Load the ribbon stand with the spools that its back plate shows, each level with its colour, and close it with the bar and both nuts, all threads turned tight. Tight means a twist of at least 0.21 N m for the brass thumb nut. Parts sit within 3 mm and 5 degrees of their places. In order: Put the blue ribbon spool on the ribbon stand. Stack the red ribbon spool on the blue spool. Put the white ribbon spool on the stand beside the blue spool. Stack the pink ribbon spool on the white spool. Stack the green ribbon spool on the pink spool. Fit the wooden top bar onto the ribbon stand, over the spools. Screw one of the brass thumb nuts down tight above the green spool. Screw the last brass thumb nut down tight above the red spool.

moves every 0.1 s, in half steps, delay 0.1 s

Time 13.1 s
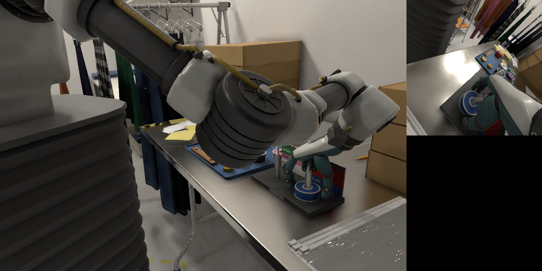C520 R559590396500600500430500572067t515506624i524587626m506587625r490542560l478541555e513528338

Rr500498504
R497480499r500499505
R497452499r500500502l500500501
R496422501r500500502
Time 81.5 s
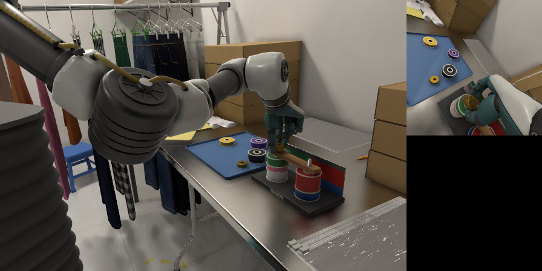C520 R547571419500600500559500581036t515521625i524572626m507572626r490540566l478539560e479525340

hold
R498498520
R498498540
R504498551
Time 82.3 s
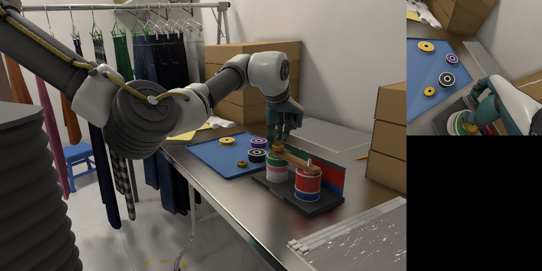C520 R552571430499600500559500581035t520522624i524572626m507572626r490540566l478539560e478531358

R521498455t493505499
R495496451t497500500
R473494463t498497501
R462494485t500495501
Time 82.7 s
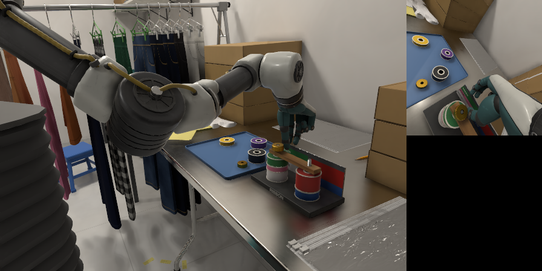C520 R552571420500600500559500581030t511527623i524572626m507572626r490540566l478539560e479527348

R460496500t502494501
R466496519t506494501
R476496531t509497501
R493496542t510502501
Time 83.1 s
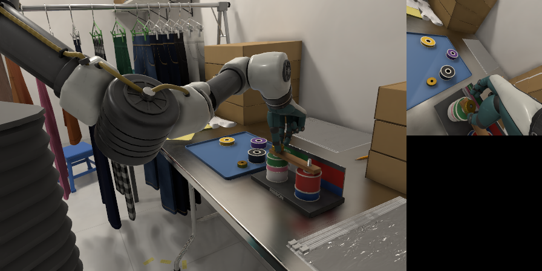C520 R547571423500600500558500581044t512513625i524572626m507572626r490540566l478539560e477529346

R510496543t509507500
R531496532t505511499
R544496513t500512499
R539496483t496509499
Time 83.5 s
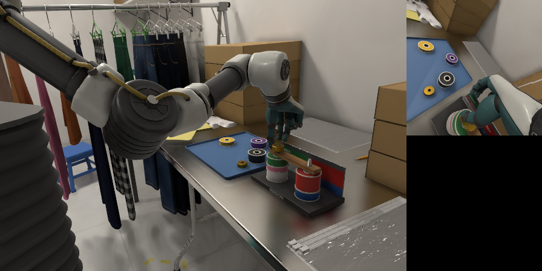C520 R553571429499600500559500581034t522523624i524572626m507572626r490540566l478539560e478531358

R520498460t494505500
R495496453t494499500
R475496462t494494501
R462498481t496489502
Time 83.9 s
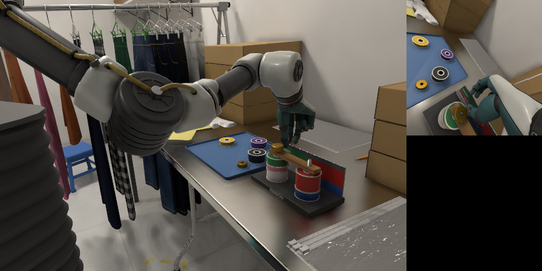C520 R554571421500600500559500581024t513533622i524572626m507572626r490540566l478539560e479527349

R458500499t500487502
R462498519t504488502
R473496532t508494501
R492496540t509499501
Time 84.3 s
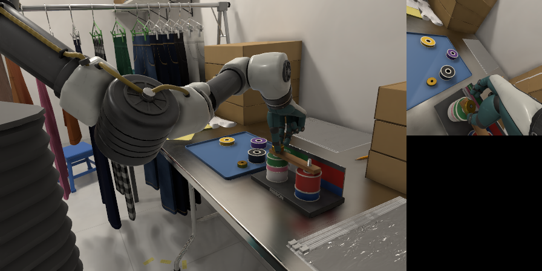C520 R547571423500600500558500581044t510513625i524572626m507572626r490540566l478539560e477529346

R510496543t508505500
R533496536t505510500
R548496518t500513499
R544496486t496512499
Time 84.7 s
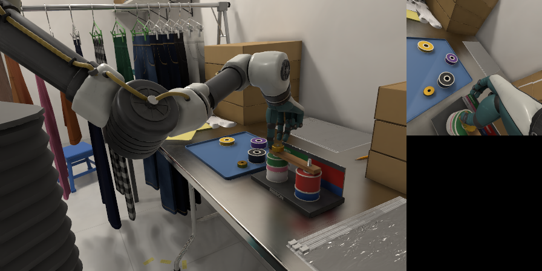C520 R552571430499600500559500581038t523519625i524572626m507572626r490540566l478539560e478531359

R527496453t494507499
R497494444t495502500
R471494455t496498500
R455496477t498497500
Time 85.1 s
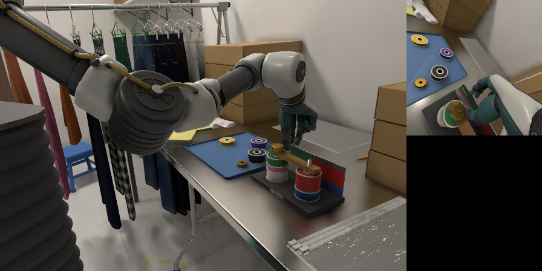C520 R554571420500600500559500581032t515525624i524572626m507572626r490540566l478539560e479527348

R453496492t500497500
R466496500t501497500
R481496500t501499500
hold
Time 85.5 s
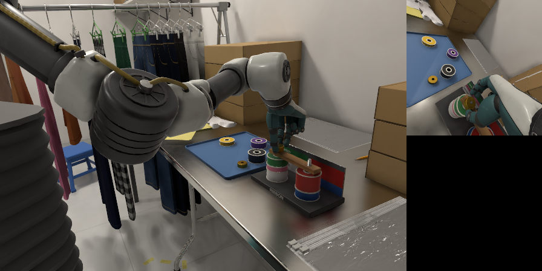C520 R547571419500600500559500581036t515521624i524572626m507572626r490540566l478539560e478525340

hold
hold
hold
hold
R496496520
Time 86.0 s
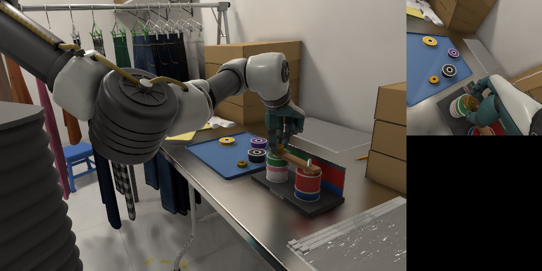C520 R547571419500600500559500581036t515521624i524572626m507572626r490540566l478539560e478525340

R497496541
R503496547
R514494544t501505500
R531496530t500510500
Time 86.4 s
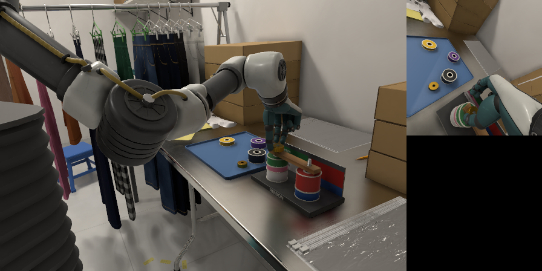C520 R547571427499600500559501581044t518513625i524572626m507572626r490540566l478539560e477531352

R544496511t497512499
R540496481t494510499
R524498457t491506499
R497496453
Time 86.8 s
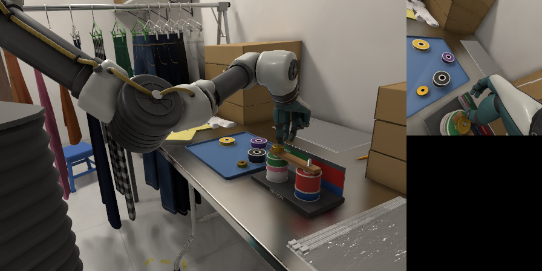C520 R555571425499600500559501581029t515528624i524572626m507572626r490540566l478539560e479529355

R475496462t497498500
R460494475t499496501
R457496485t502494501
R467496494t505494501
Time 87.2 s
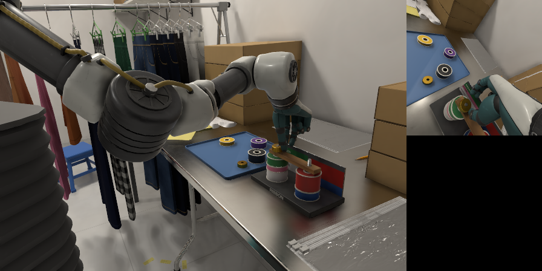C520 R549571419500600500559500581033t510524624i524572626m507572626r490540566l478539560e479526342

R480496498t505496500
Rt503498500
hold
hold
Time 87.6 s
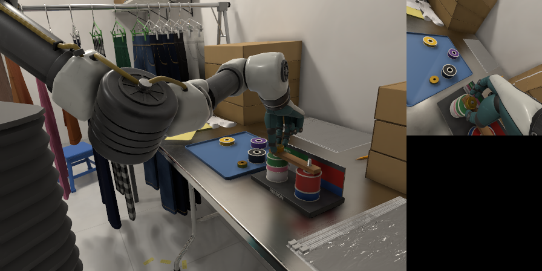C520 R547571419500600500559500581036t515521624i524572626m507572626r490540566l478539560e478525340

hold
hold
R496496520
R498496540
R503496547
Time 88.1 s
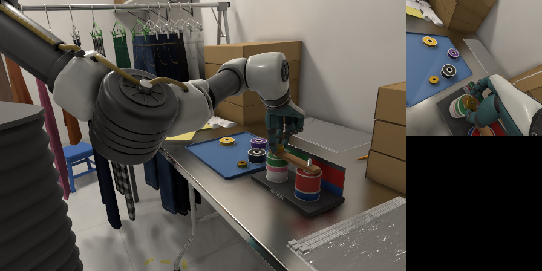C520 R547571421500600500559500581037t515519624i524572626m507572626r490540566l478539560e477529345

R514494542t500505500
R530496528t499510500
R543496509t497512499
R542496482t493511499
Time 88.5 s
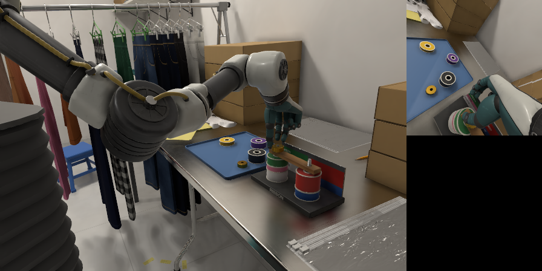C520 R550571429499600500559500581040t523517625i524572626m507572626r490540566l478539560e478531357

R533496458t490506499
R502496449t494501499
R473494456t499497500
R456494474t502495501
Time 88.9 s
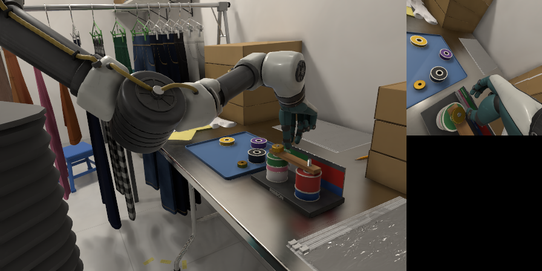C520 R555571421500600500559500581031t513526624i524572626m507572626r490540566l478539560e479527347

R455496491
R466498499
R481496500t502499500
R491496499
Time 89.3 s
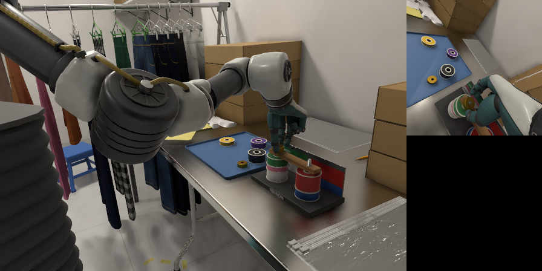C520 R547571419500600500559500581035t515521625i524572626m507572626r490540566l478539560e478525340

hold
hold
R498496501
hold
hold
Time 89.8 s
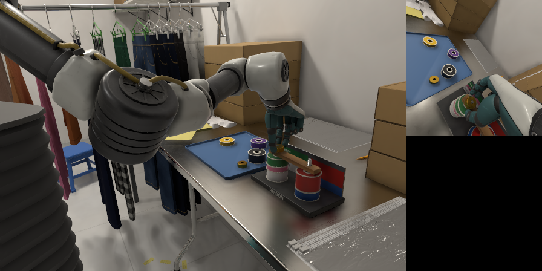C520 R547571419500600500559500581036t515521625i524572626m507572626r490540566l478539560e478525340

hold
R498498501t500504499i500497499m500498499
R496498501500494500500t500508499i500495499m500496499r500500498l501500498
R496498501500470500500t500503500i500498500m500499500r500500501l501500500
R498496501500442500500t499501500i500498500m500498500r500500501
R500496500500428500500t499498500i500496500m500496500l500500501
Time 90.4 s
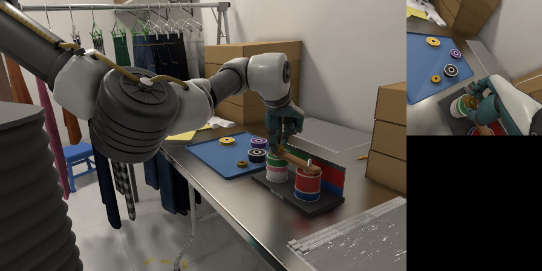C520 R546571419500600500546501589029t515525624i524569625m507570625r490540566l479539559e480523341

R500496500500426500500i500495500
R496496501502448499500m500496500
Rt500503500i500499500m499500500
R497496497499520498500t501507499i500499499m500500499r500500497l500500498
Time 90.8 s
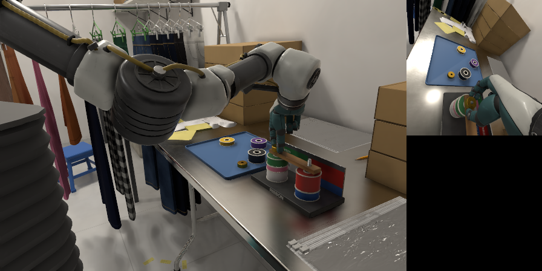C520 R547571419500600500505500600026t515523624i524565626m507565625r490540566l479539560e483522348

R497496497499556498500t501505499
R496496499500574500500t501505499i499497499m500499500r500500497l501500497
R496496501500576500500i499496499m500497500r500500497
R498496501500576500500r500500497l501501497
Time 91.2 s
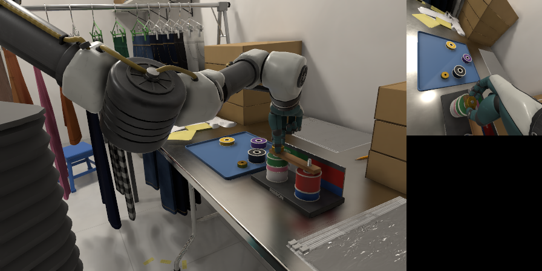C520 R547571419500600500543500590024t515526624i524566625m506566625r490540563l479539557e479524340

R498496501500584500500m500498500r500501498
R498496501500592500500r500501498
R498496501499600498500m500498499l500501499
R498496501499602498500t501505500r499501499
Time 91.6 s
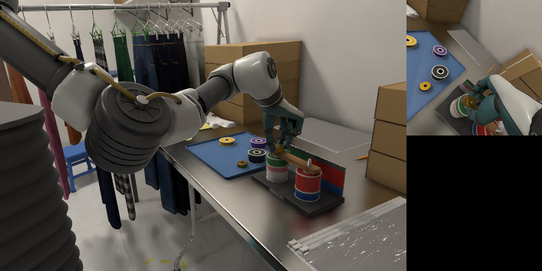C520 R547571419499600500587501549024t515526624i524565625m506565625r490541560l479540555e472535348

R498496501499600498500t501506499i499496499m500497499r499501499l500501499
R498496501500600500500r500501498l500500499
R496496501498574501500t502507498l500500499
R496496501498536501500t503507499l500500499
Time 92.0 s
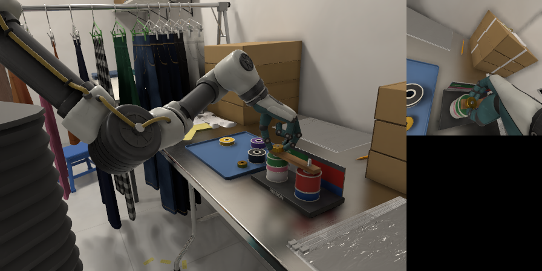C520 R547571419500600501598500480024t513526624i524565625m507565625r490542559l479541553e466542369

hold
hold
hold
Rt505507499m499496499
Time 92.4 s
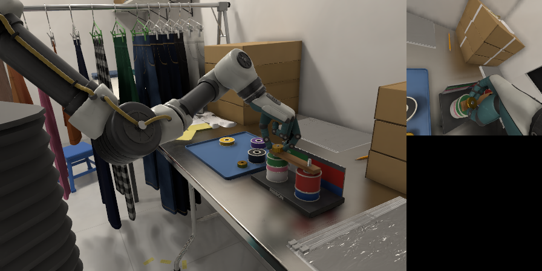C520 R547571419500600500596500472024t513526624i524565625m507566625r490542558l478541553e466542371

Rt505510498i499495499m499494498
Rt506518495i499491498m499490496
R497498499500504500500t506525492i498487497m500487495
R497498499500522500500i498487496r499501499l500501499
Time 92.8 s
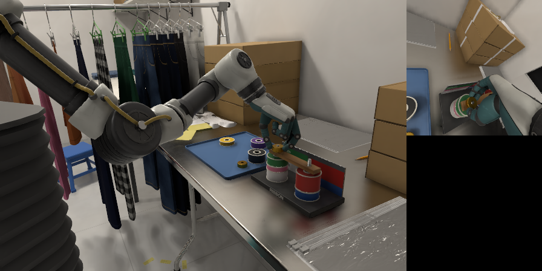C520 R547571419500600500596500471022t514527624i524564625m506564625r490542558l478541553e466542371

R498496501500540500500t506525492i498487496
R498496501500546500500m499487495r500501498
R496496501500548500500l500500499
R496496499500550500500
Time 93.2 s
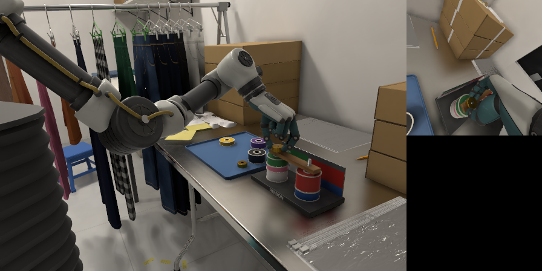C520 R547571419500600500582500443022t513527624i524564625m506565625r490543556l478542551e466540381

R496496499500544500500
R496498499498526501500
hold
R495496497500502500500t507525491m499485493
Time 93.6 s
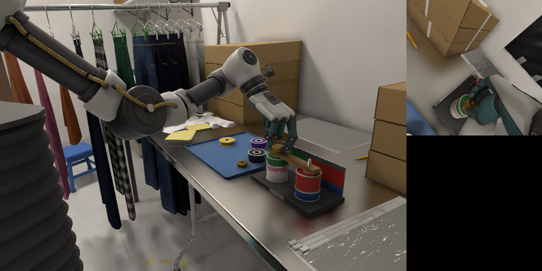C520 R547571419500600500569500428021t513528624i524563625m506565625r490543556l478542551e467537387

hold
hold
R495496497500508500500
R495496497500516500500t506519494i498491497m500489495
Rt502506499i499497499m500496499
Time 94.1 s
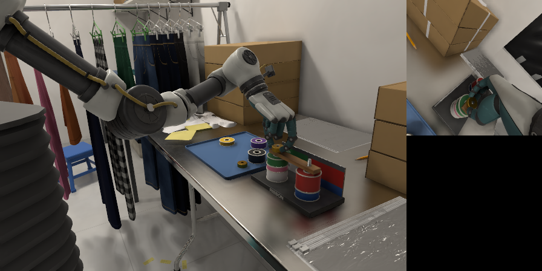C520 R547571419500600500567500425021t514528624i524563625m505565625r490543556l478542551e467536389

Rt500499500i500501500m500501500
R497496499500502500500t500497500i500503500m500503500
R497498499t500495500i500504500m500505500
Rt501493500i499508500m500507500r500498504l501498502
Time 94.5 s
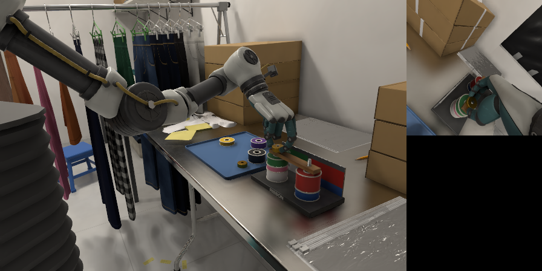C520 R547571419500600500563500423026t513526624i525566625m506568625r490543556l478542551e467535389

Rt502495500m500504500r500499504l500499503
Rt501498500i499504500m501502500r500498507l501498506
R497494499500498500500t501500500l500500504
R497494499500492500500r500500503l500500502
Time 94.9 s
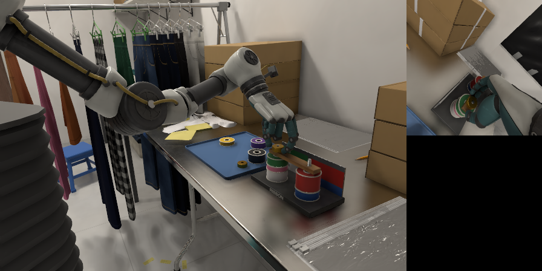C520 R547571419500600500564500423037t515520624i524573625m506573625r490541562l478540556e467535389

R497490499500486500500r500500502l500500502
R493470504500486500500r500500502
R485450513500488500500
R466458538500486500500r500500501l501500501
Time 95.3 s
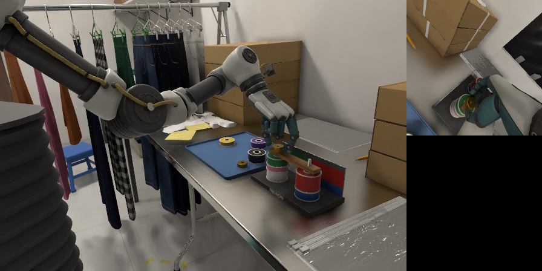C520 R546568420500600500570500429037t515521624i523573625m506573625r490541565l478540558e467536388

R447486564500482500500r500500501
R438522575500480500500
R439548572500480500500l500499501
R445566562500480500500
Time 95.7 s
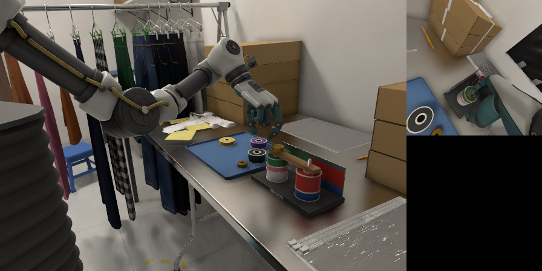C520 R535569435500600500580500439037t515521624i523573625m506573625r490541566l479539559e458540395

R451572556500482500500
R465562541502486499500
R475550527502490499500
R487528513
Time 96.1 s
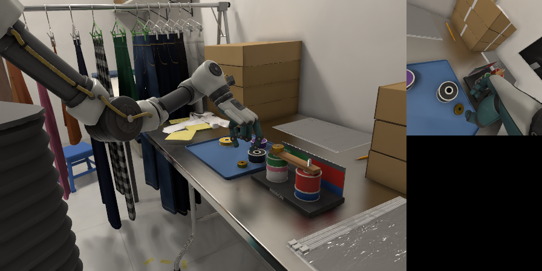C520 R527582444500600500585500448037t515521624i523573625m507573625r490541566l479539560e450543399

hold
R497496499
hold
R497496499
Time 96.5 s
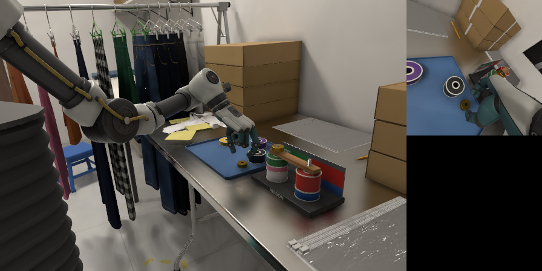C520 R526585445500600500586500449037t515521624i523573625m507573625r490541566l479539560e449543399

hold
hold
R499516498
R499536498
R497540499
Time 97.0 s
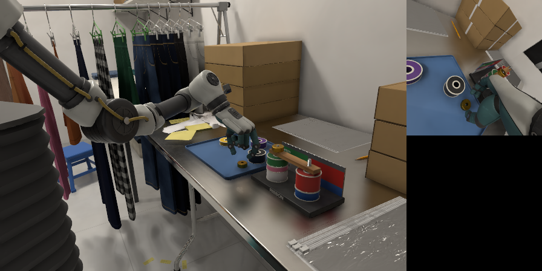C520 R527589444500600500586500449037t515521624i523573625m507573625r490541566l479539560e449543399

R497528499t500504500i500495500m500495500
R497516499
R497510499t500504500i500495500m500495500
Rt500504500i500495500m500495500
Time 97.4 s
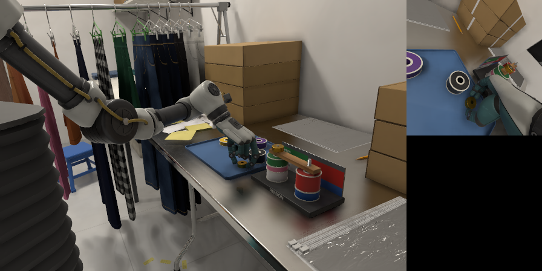C520 R527594444500600500586500449029t515524624i523568625m506568625r490541566l479539560e449543399

Ri500496500m500496500
Rt500501500
Rt500503499i500498499m500499499r500500499l500500499
Rt501508498i500497498m500497498r500500497l501500497
Ri500497499
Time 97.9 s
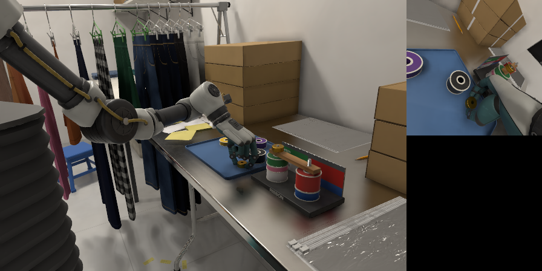C520 R527594444500600500586500449025t515526624i524566625m507565625r490541565l479539559e449543399

Ri500496499r500500497l501501497
Rt500506499m500497500r500500497l501500497
R497492499t500504500i499497500m500498500l500500498
R497470499r500500497l500501498
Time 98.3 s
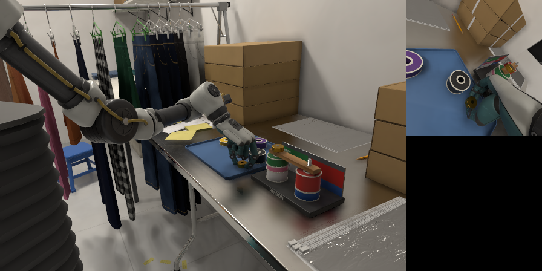C520 R527594444500600500586500449025t515526624i524566625m507565625r490540561l479539555e449543399

R499442498t500505499r499501498
R504416492499496498500l500501499
R509406482500490500500
R523412461500484500500t501508499i500495499m499496499r500501499
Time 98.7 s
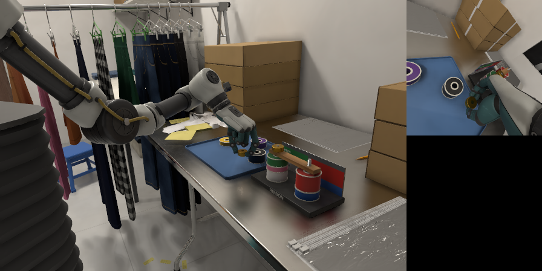C520 R528579443500600500588500452024t515526624i523566626m507565625r490541559l479540554e451544397

R536428442500478500500l500501499
R546444428500474500500t501509498r500501498
R549452423500472500500l500501499
R549458419500472500500l500500499
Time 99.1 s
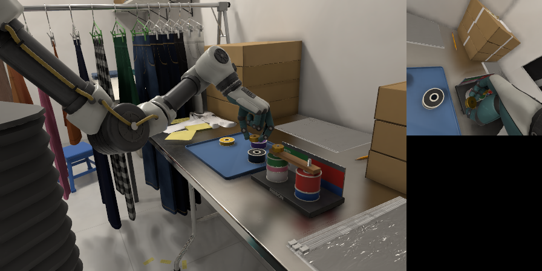C520 R537567429500600500595500468023t515526624i524565626m506565626r490542558l478541552e460544381

R551462418500472500500r500501499
R553468417500472500500
R553470417500472500500
R552474416500472500500
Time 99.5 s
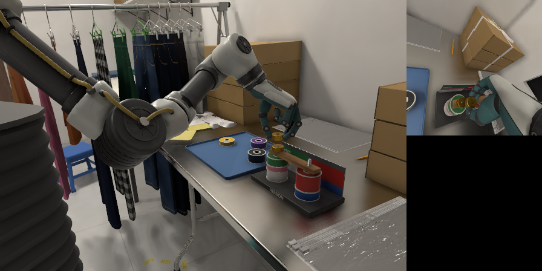C520 R549561411500600500599500488023t515526624i524565626m506565626r490543557l478541552e473536355

R551478418500472500500
R543484431500476500500
R531488448502482499500
R515492474502490499500
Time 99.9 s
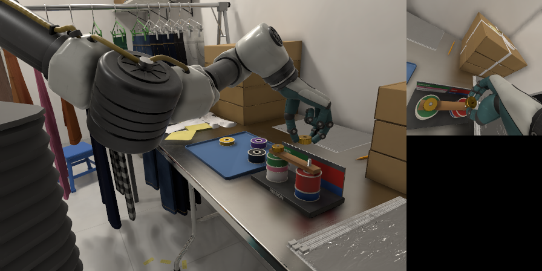C520 R558559397500600500600500506023t515527624i524565626m506565626r490543557l478541552e482514331

hold
R498496501t500507499
Rt500506499i499496499m501497499r500499501
Rl501500501
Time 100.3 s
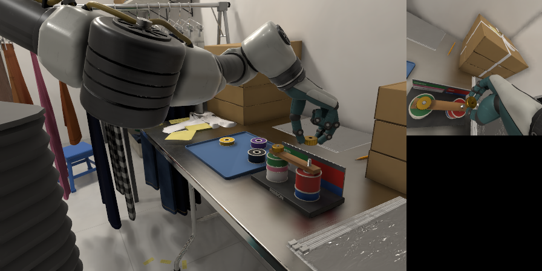C520 R559558396500600500600500508024t515526625i524565626m506565626r490543557l478541552e483510329

hold
Rr500500501
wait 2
R499510498
R501524497
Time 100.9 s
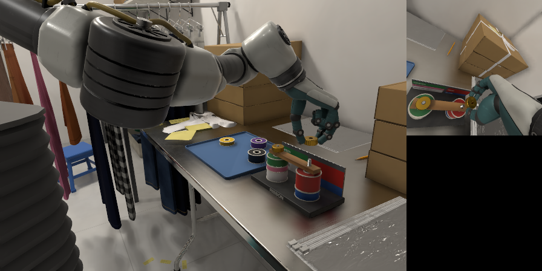C520 R559559396500600500600500508024t515526625i524565626m507565626r490542558l479541553e483511329

R499536498
R498538501
R497528499
R497514499
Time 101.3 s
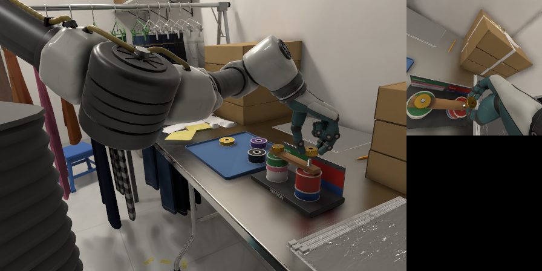C520 R559567396499600500600500507024t515526625i524565626m507565626r490542558l479541553e480519332

R497504499t501508498
R496504501i499495499
R496504501t501509498m499496499r500500499
Rt501508498l500500499
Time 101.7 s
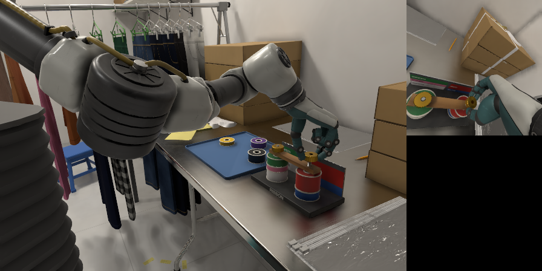C520 R559568395500600500600500508023t515526624i524565626m507565626r490542558l479541553e479520333

Rr500501498
hold
hold
R498502501
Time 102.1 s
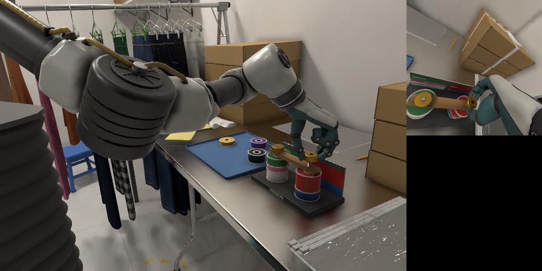C520 R559568395500600500600500508023t515527624i523565626m506565626r490543557l478541552e479520333

hold
hold
R496502501
hold
R494502502
